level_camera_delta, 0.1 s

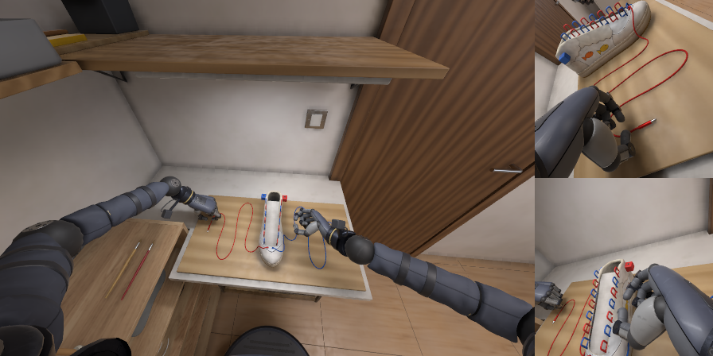R 91 556 337, -86 50 14, 17 2 98, 5, tips 17 32 106, 18 61 108, 6 44 74, -10 40 66, -21 39 60. L -244 664 419, 0 100 0, -100 0 1, 6, tips 18 -32 107, 18 -61 108, 6 -43 75, -10 -41 66, -21 -39 60. Base. Camera 1558, 0 70 71, 100 0 0

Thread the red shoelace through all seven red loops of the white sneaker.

R500500500500500500501t500499500i499500500m500500500r500500500l500500500 L499514486500499500499t500500500i500500500m500500500r500500500l500500500 B500500500
